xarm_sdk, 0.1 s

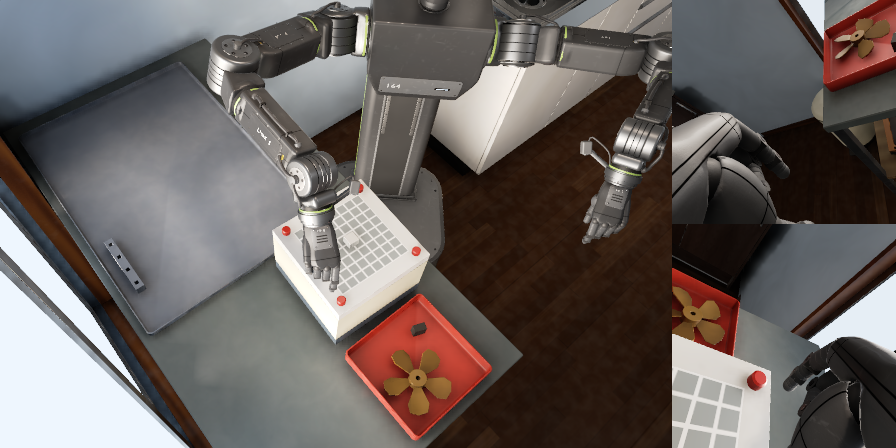R 635 -191 206, 2 1 -100, 97 26 3, 41, tips 13 3 104, 13 77 105, 5 36 62, -9 34 55, -18 33 50. L 502 329 207, 0 0 -100, -97 25 0, 24, tips 12 -14 104, 12 -65 105, 6 -37 62, -8 -34 55, -18 -33 50. Base. Camera 1107 -197 1138, -53 1 -85, -5 100 5
right.set_servo_cartesian([634.8, -191.0, 206.5, 178.5, -0.2, 104.9])
right.set_gripper_position(433)
right.move_thumb(12.8, 2.8, 104.3)
right.move_index(12.6, 76.6, 105.1)
right.move_middle(5.5, 36.5, 62.0)
right.move_ring(-8.8, 34.1, 55.3)
right.move_little(-18.4, 33.0, 49.8)
left.set_servo_cartesian([502.4, 329.0, 206.7, -179.8, 0.0, -104.7])
left.set_gripper_position(253)
left.move_thumb(12.4, -14.0, 104.3)
left.move_index(12.4, -64.6, 105.3)
left.move_middle(5.6, -36.6, 61.8)
left.move_ring(-7.9, -34.0, 55.1)
left.move_little(-17.6, -33.2, 50.0)
base.move(0.0, 0.0, 0.0)

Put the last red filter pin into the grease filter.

right.set_servo_cartesian([593.1, -240.9, 213.9, 179.2, 0.0, 104.9])
right.set_gripper_position(429)
right.move_thumb(12.3, 3.0, 104.0)
right.move_index(12.6, 76.3, 104.9)
right.move_middle(5.5, 36.4, 61.4)
right.move_ring(-8.8, 34.1, 54.7)
right.move_little(-18.1, 33.1, 49.9)
left.set_servo_cartesian([502.5, 328.5, 206.6, -179.8, 0.1, -104.7])
left.set_gripper_position(259)
left.move_thumb(12.5, -13.5, 104.3)
left.move_index(12.5, -65.2, 105.3)
left.move_middle(5.6, -36.6, 61.9)
left.move_ring(-8.0, -34.0, 55.1)
left.move_little(-17.4, -33.2, 50.1)
base.move(0.1, 0.1, 0.0)
